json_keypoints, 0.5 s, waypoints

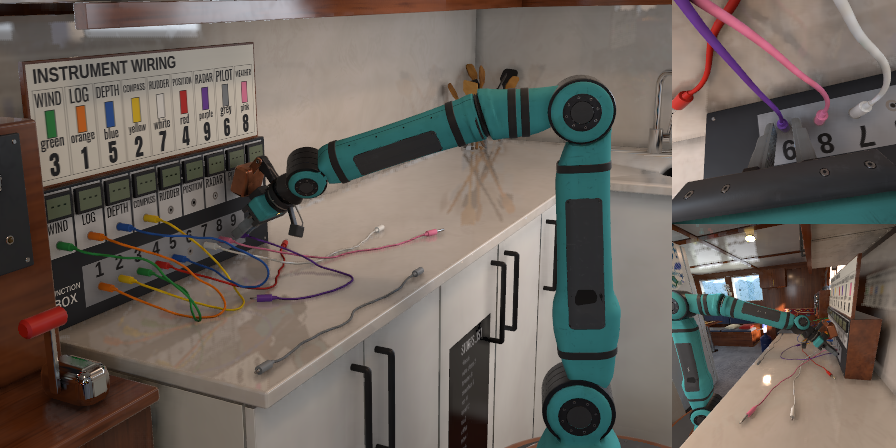R 793 122 61, 77 -5 -64, 6 100 0, 23. Camera -210 1647 541, 44 -86 -25, -89 -45 -2
{"arm": {"points": [701.3, 127.8, 137.9, 792.0, 100.9, 61.1, 794.6, 143.3, 61.1]}}

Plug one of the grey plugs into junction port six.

{"arm": {"points": [629.3, 161.7, 191.3, 722.1, 142.7, 114.7, 721.0, 185.3, 114.7]}}
